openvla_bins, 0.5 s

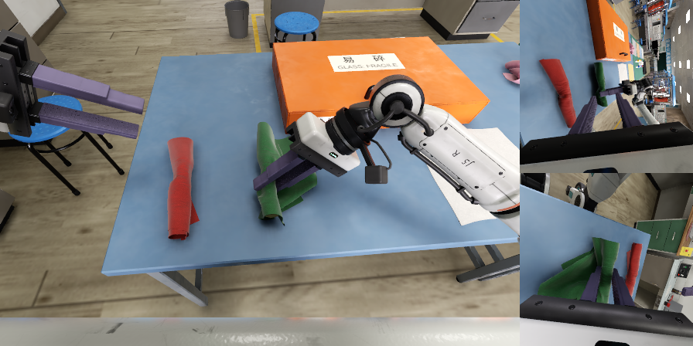R 12 25 479, -66 48 57, -74 -33 -58, 25. L -193 -83 365, 86 17 49, 49 -53 -69, 45. Base. Head 0 55. Camera 458, 0 -57 -82

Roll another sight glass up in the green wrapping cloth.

100 138 138 133 170 99 34 121 124 127 123 124 135 91 128 128 128 128 128
